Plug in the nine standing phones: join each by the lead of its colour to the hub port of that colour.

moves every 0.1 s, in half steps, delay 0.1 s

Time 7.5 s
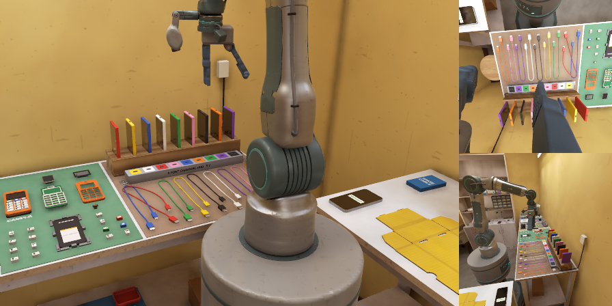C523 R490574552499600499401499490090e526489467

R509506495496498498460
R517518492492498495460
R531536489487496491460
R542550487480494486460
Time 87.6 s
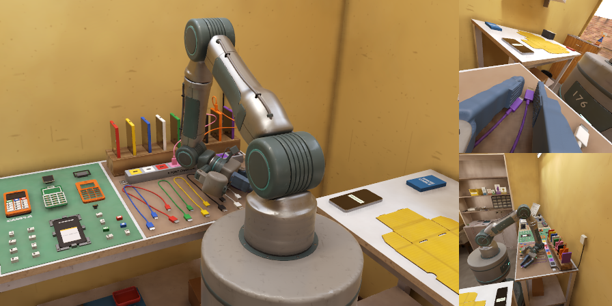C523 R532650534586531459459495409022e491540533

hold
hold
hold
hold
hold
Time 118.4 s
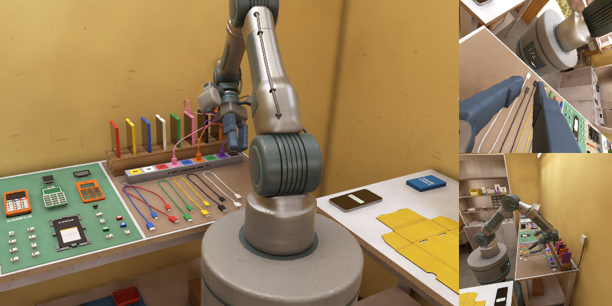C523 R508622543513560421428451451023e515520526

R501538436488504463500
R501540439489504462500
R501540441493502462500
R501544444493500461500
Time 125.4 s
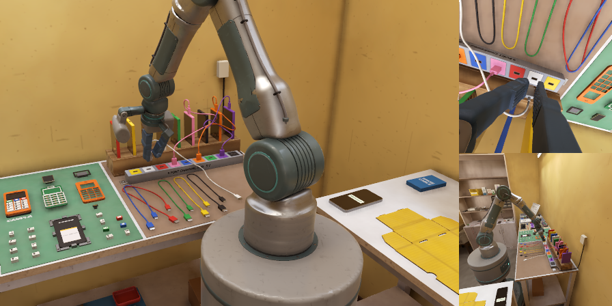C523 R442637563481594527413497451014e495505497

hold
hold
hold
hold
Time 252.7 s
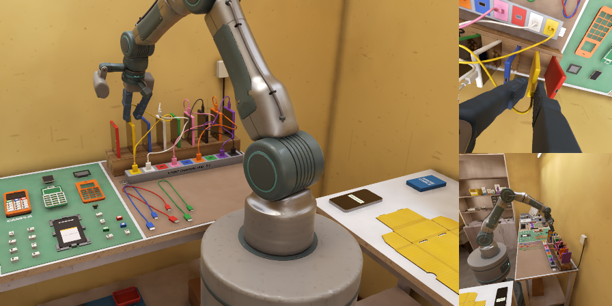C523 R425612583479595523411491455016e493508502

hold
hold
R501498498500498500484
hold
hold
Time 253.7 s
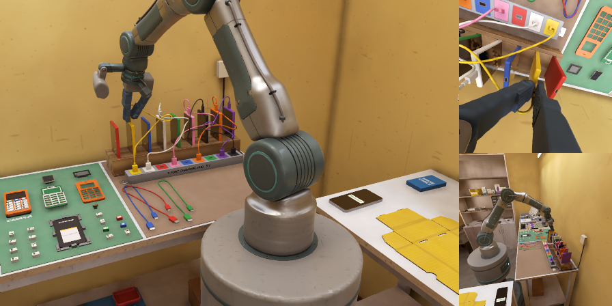C523 R424612583479595523411492455004e492508502

R503508499489500495500
R503514499
R503516499
R503518499
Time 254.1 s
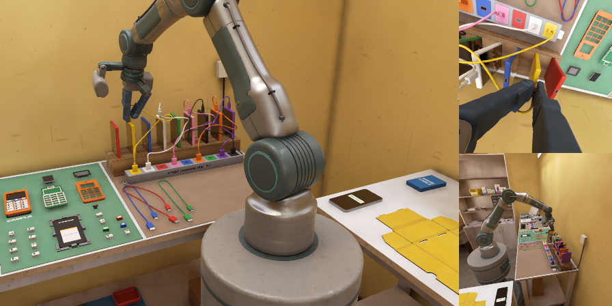C523 R424612583481596519411491455004e491510504

R503514499
R501504498
R501500498
hold
R504500497
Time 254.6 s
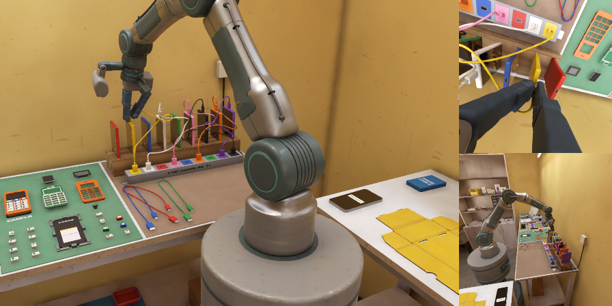C523 R424612583482597518411492455004e491510504

hold
hold
R503498499500500500518
hold
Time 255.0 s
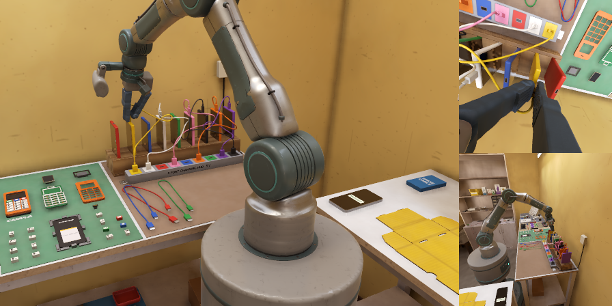C523 R424612583482597518411491455004e491510504

hold
hold
R503494495
R504484491
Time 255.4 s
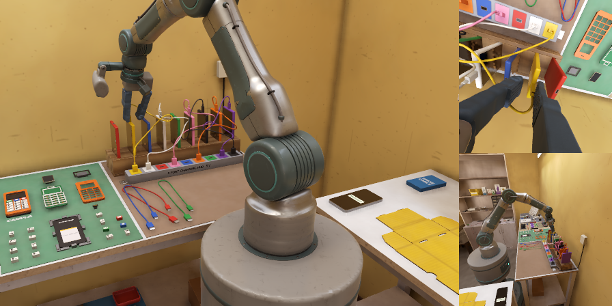C523 R424612583482597518411492455024e491510504

R506472487
R507460486
R507458486
R505472489
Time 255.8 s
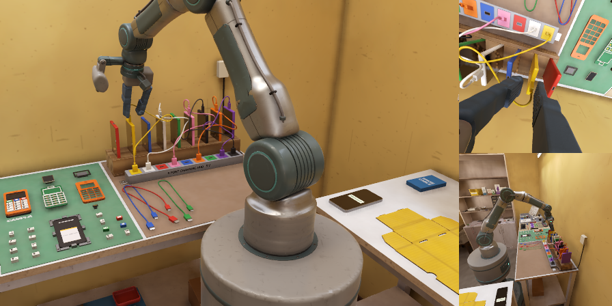C523 R425606580481597518411492455024e494507500

hold
hold
hold
hold
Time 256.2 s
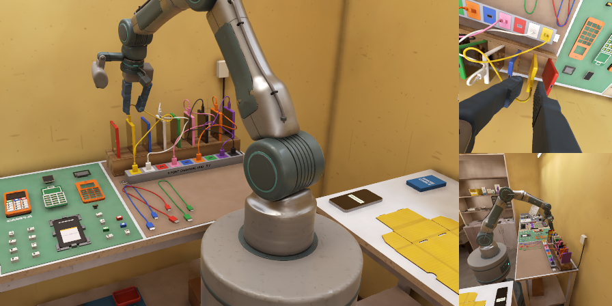C523 R425605580482597518411492455024e494507500

R504484497
R505472494498500499500
R511458481496500498500
R522456464493500497500
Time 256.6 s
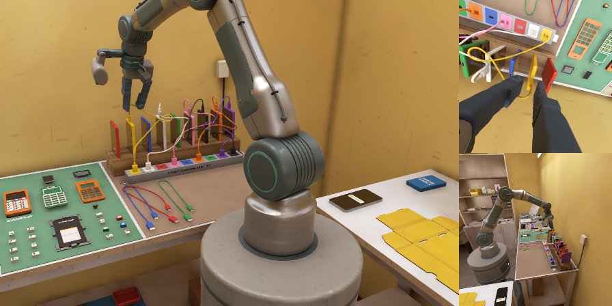C523 R426601579482597517411492455024e495505498

R539466439486498491500
R553482419481496489500
R559494406478496487500
R564500400474496485500
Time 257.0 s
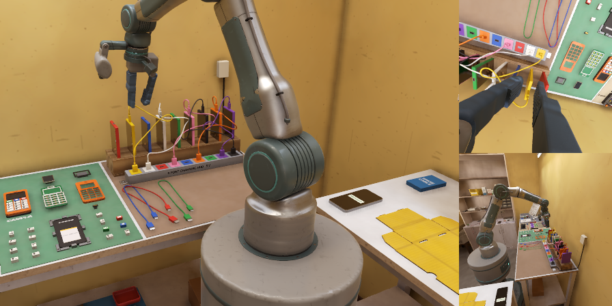C523 R435596564488599506411492454024e500500492

R563508402472496484500
R558516409472496484500
R551528421472496485500
R544538430470496484500
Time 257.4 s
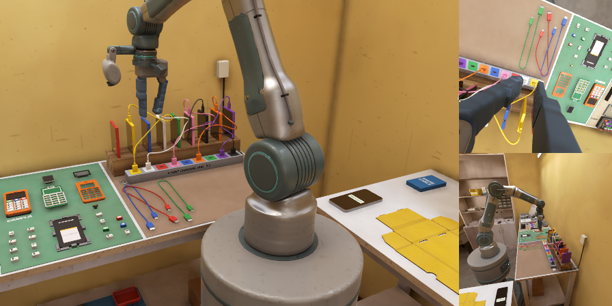C523 R446599546499599488412493453024e504497487

R540546440471498482500
R535548444471498482500
R535548444471498482500
R536548444469498483500
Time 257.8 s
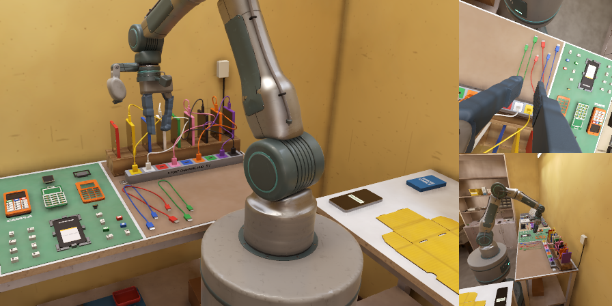C523 R453609535511594469412494453024e500501492

R536548444469498482500
R535548446469498482500
R536548445469498482500
R535546446467498481500
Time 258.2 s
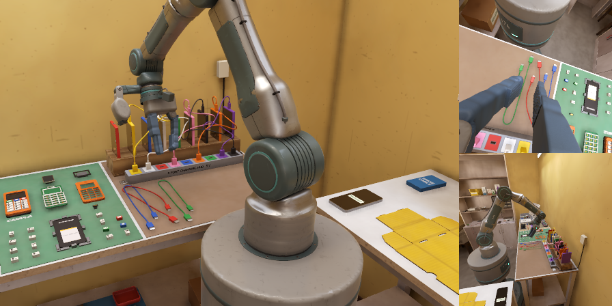C523 R460619524523583449412495453024e494507500

R536546447467498481500
R536546447467500481500
R534546446466500480500
R532544449466500480500
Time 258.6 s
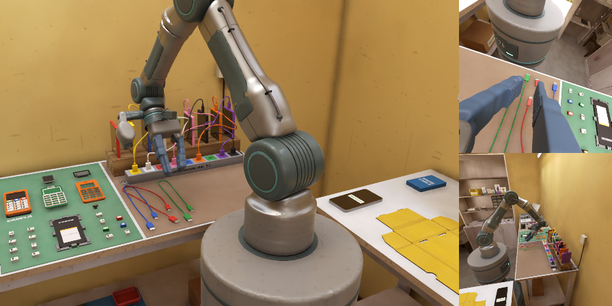C523 R467629514533565432412496453024e486516509

R529544454467500481500
R527544458469500482500
R523544465470502485500
R519542472473502487500
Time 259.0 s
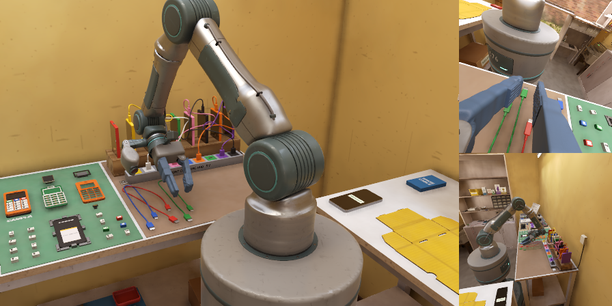C523 R472639505540543419411497454024e479530518

R515530479481502489500
R511518486488500493500
R507506492
hold
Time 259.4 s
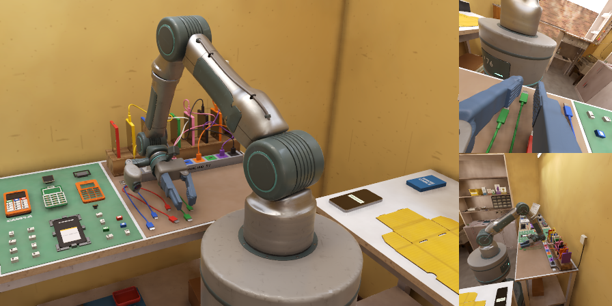C523 R474643502542532415411498455024e476539523

hold
R507512497500500500497
R512526496
R511528497500500500497
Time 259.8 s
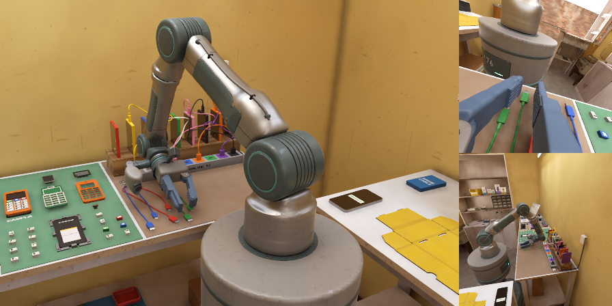C523 R475646502542532415411498455024e475541524

R505520499
R503514499
R502512497
R503506499
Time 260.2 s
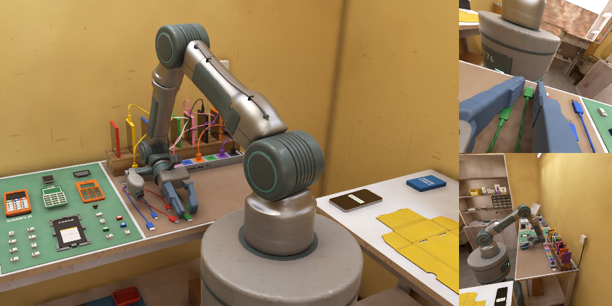C523 R475650502542532415411498455021e475544525

hold
hold
R501502498502500501479
hold
hold
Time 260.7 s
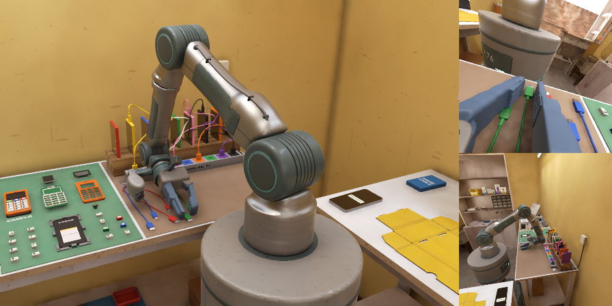C523 R475650502542532415411498455014e475544525

hold
hold
hold
R501494498
R503486499
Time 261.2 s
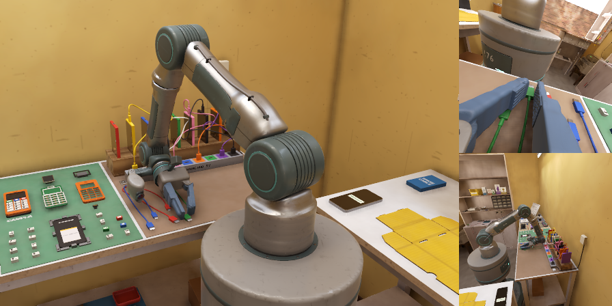C523 R475650502542532415411498455013e475543525

R503474502502502504500
R505466508505504508500
R505466519512506514500
R505468529519510519500
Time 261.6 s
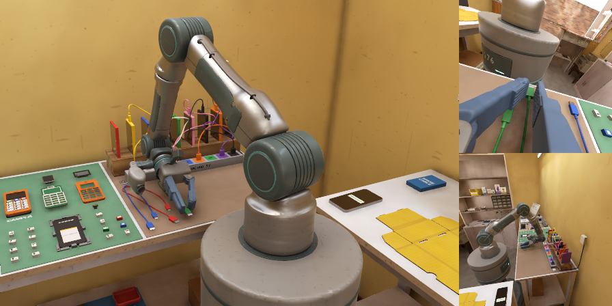C523 R476645504538538416410495457013e479536523

R507472538524512522500
R508474543525512523500
R507476545527510524500
R507476545529510526500
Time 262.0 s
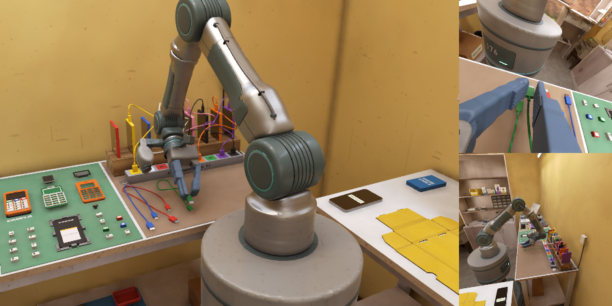C523 R477640513523557421408487463013e490523520

R507476545530508524500
R509476546531508522500
R508478547529508521500
R509478550531508521500
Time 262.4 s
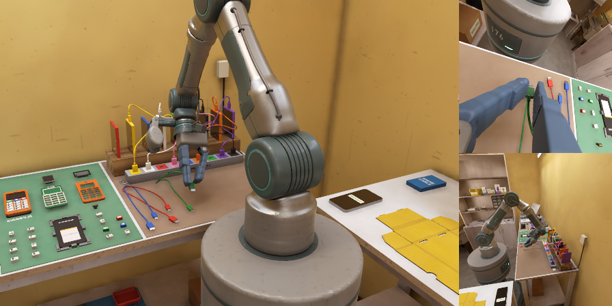C523 R478635523508575434409479465013e501512513

R512482558534506520500
R513486565536506518500
R514492572536506518500
R514494578538506519500
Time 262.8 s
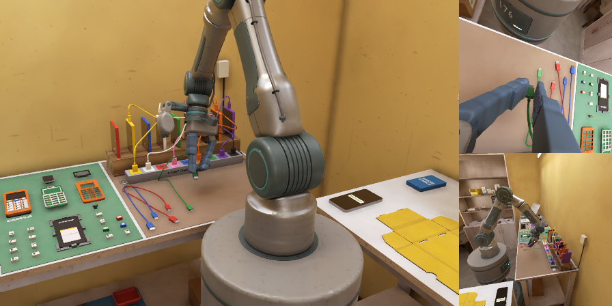C523 R480633536494588454410475464013e509505507

R516494579539506516500
R517494579540504514500
R515492580539502511500
R516492580538502508500
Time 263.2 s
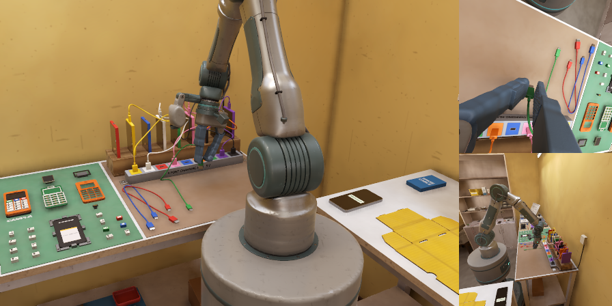C523 R483632552483596479411476460013e515502503

R517492580537502507500
R517494579538500505500
R517494579536500504500
R517496575535500501500
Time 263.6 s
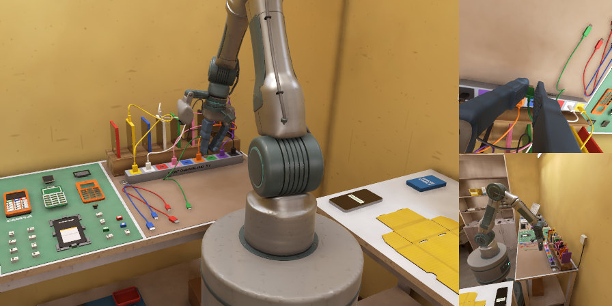C523 R486631569480598503412483455013e518501502

R516502568531498500500
R513512560528498498500
R511522548521498497500
R511526540515498497500
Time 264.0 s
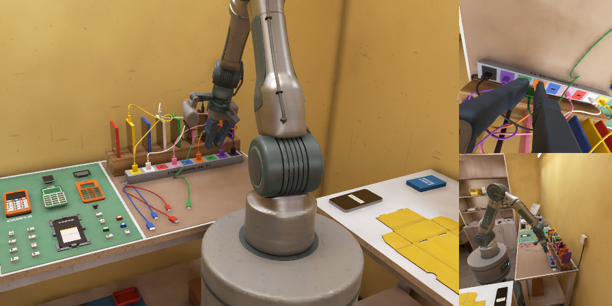C523 R489634582480596521413493452013e519502505

R508520527511498497500
R505514516508498498500
hold
R502500501
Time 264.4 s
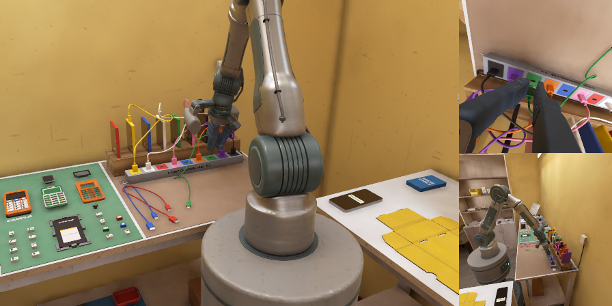C523 R490637586482595526413497451013e518504508

hold
R501498498
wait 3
R499498497
hold
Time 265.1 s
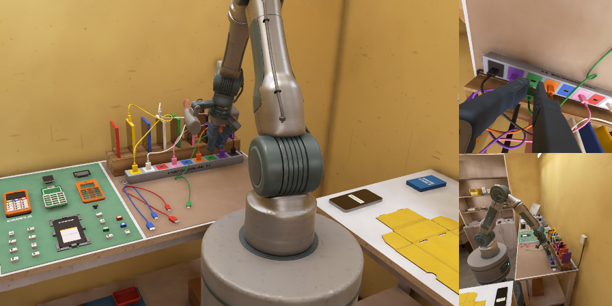C523 R490637586482595526413497451013e518504508

hold
hold
R497506498496498507500
R494514499492494514500
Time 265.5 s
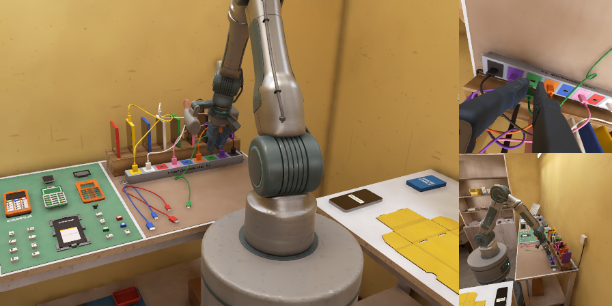C523 R490638586480595526413495450013e518505509

R496518500493494512500
R497514501
R499510497
R500508496
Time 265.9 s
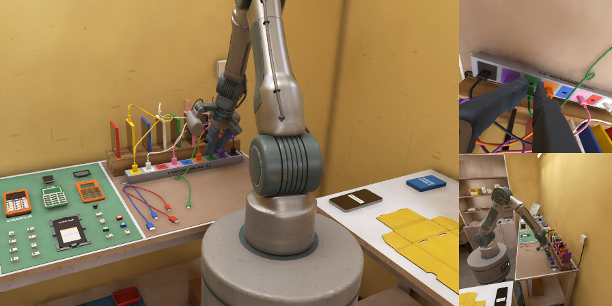C523 R489641586475594522415489448013e519507513

R501508498
R501508498
R501506498
hold
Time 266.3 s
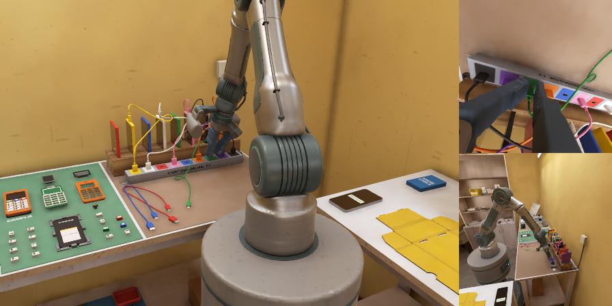C523 R489642586475594523415489448013e519508513

hold
R501508498
R501514498
R501522498
R501528498
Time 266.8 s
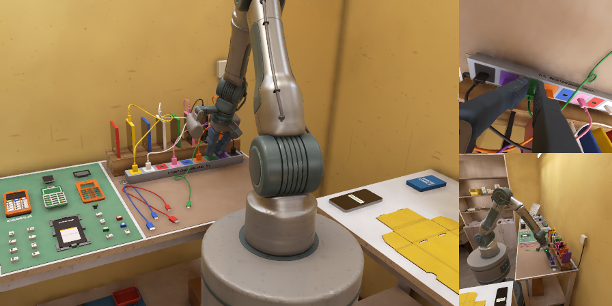C523 R489643586474594523415490448013e519508514

R499530497
hold
R499510497
R499500497
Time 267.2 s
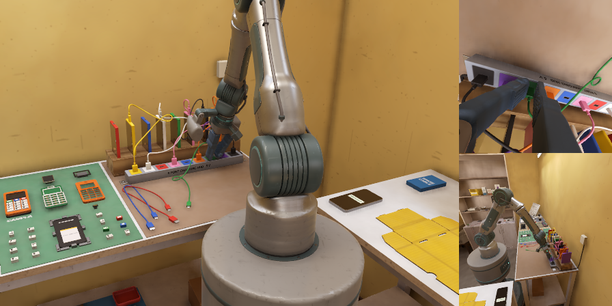C523 R489644586474594523415490448013e518509515

hold
hold
hold
R499500497500500500510
R498500499500500500508
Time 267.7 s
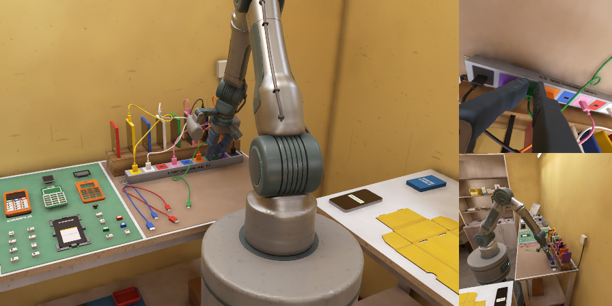C523 R489644586475594522415490448013e518508514

hold
R501498498
R505492491
R509484480
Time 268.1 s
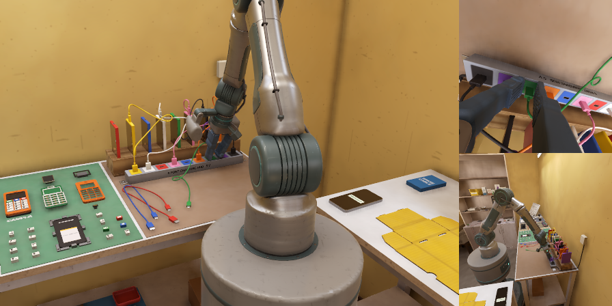C523 R489645586475594522415490448021e518508514

R513476469
R516472463
R515476470
hold
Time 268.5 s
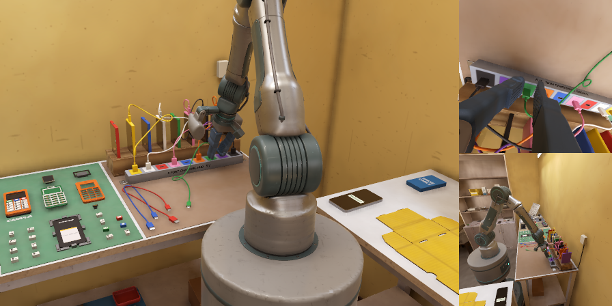C523 R492640581475594523415490448021e520504508

hold
hold
R499498497
R500496496499500502503
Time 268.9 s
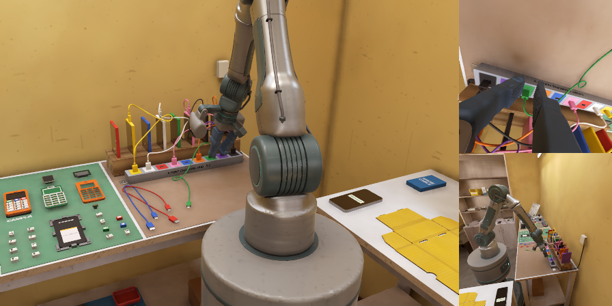C523 R492640580475594522415490448021e521504508

R499496490496500502500
R497498485492502502500
R492498473486504504500
R489498462478504506500
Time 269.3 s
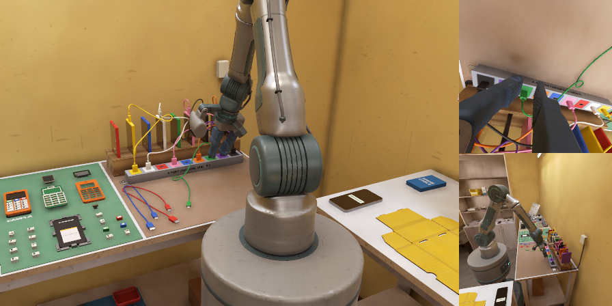C523 R492639578474595519415486449024e521503507

R487496452473504508500
R486496448470504507500
R486496446471504505500
R486496447470504503500
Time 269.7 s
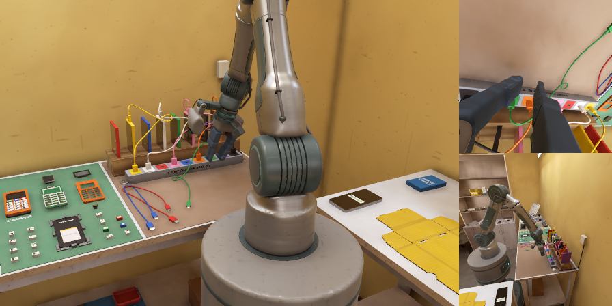C523 R489639568469595502414473456024e521504508

R485496447468504503500
R486496448467504500500
R488496449466502498500
R487496449467502497500
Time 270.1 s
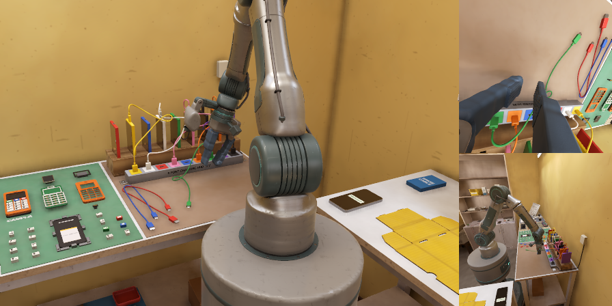C523 R486639558468593482413464466024e519506510

R488496447465500496500
R488496445466500494500
R488494447466498492500
R488494447465498489500
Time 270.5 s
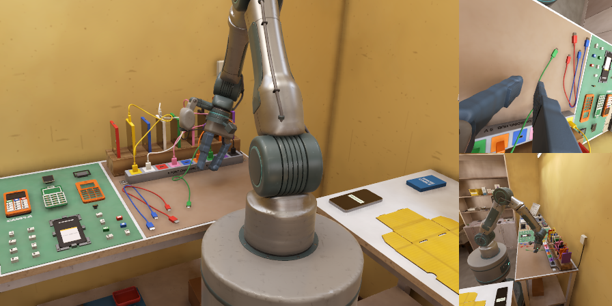C523 R483638548471587461412460475024e516509514

R488494447464496487500
R489494447464496486500
R488494449465494484500
R491494447466494482500
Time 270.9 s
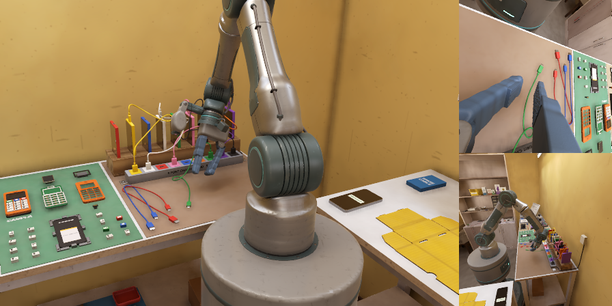C523 R481637537480577440409463482024e511514519

R491494449466492479500
R491496454466492479500
R494504462469490478500
R497512470472492479500
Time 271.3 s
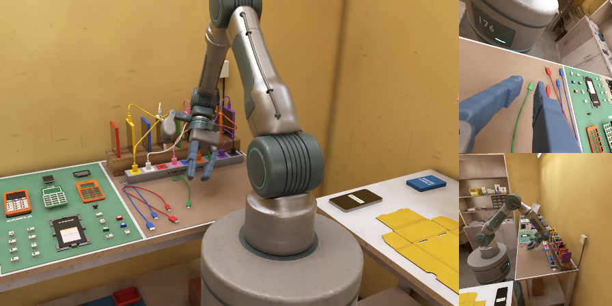C523 R478637528494563422405473485024e503522525

R499518475474492480500
R501522480474494480500
R500522482477494479500
R501520485480494481500
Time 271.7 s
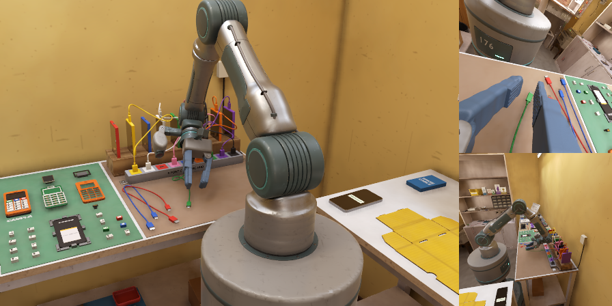C523 R478641523507547412403484484024e496534531

R501514487484494486500
R501508492491496491500
R502502496495498496500
R503500497
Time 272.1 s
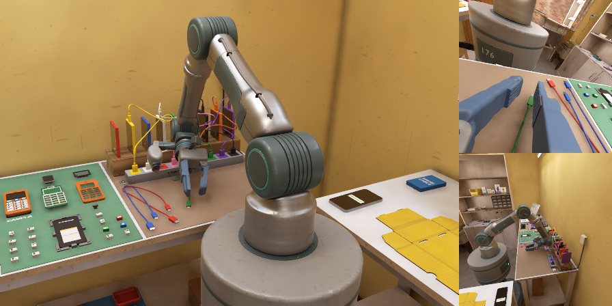C523 R478644521514538409402491481024e492540534

hold
hold
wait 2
R495504496500510500494
R490510492500518500500
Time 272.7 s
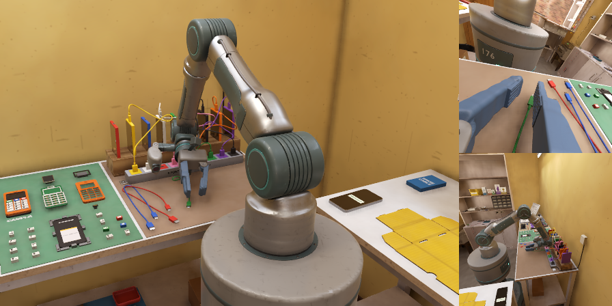C523 R478644521514537408402492482024e492541534

R487512489500524500500
R487512489502522501500
R493514494502514501500
R499516498
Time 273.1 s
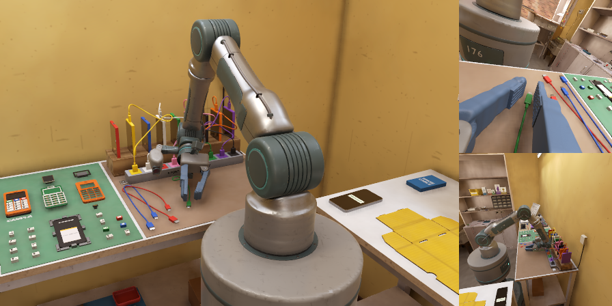C523 R475647520500537407400492496018e495541536

R500516498
R500512498
hold
R502502498
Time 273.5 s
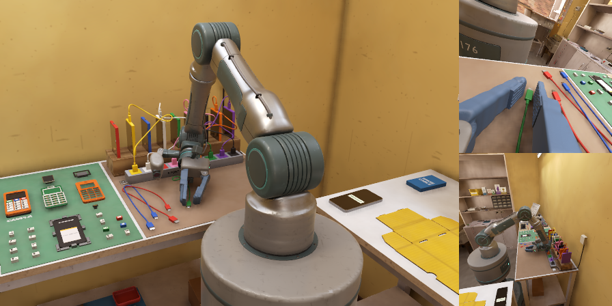C523 R475650520500537407400492497018e494543537

hold
hold
R502502498500500500491
hold
hold
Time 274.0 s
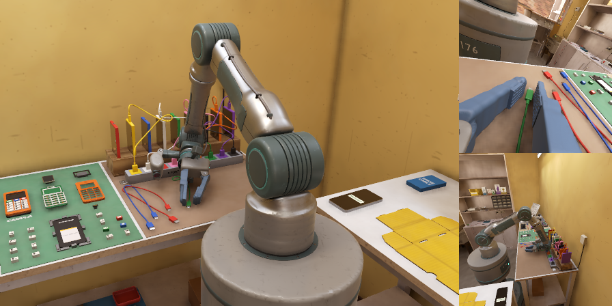C523 R475650520500537407400492497018e494544537

hold
hold
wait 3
R502494498502500500497
R502486500503500503497
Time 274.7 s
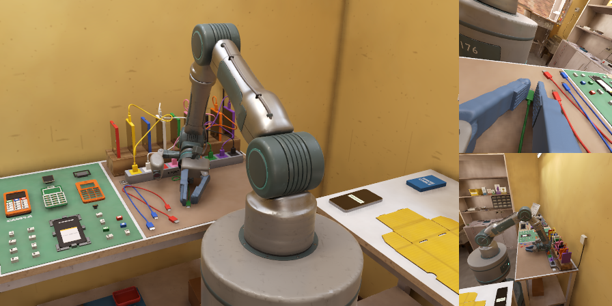C523 R475650520500537407400492497011e495543537

R500472502505500505497
R498462508506498510497
R496458517510494517500
R494460527514490525500
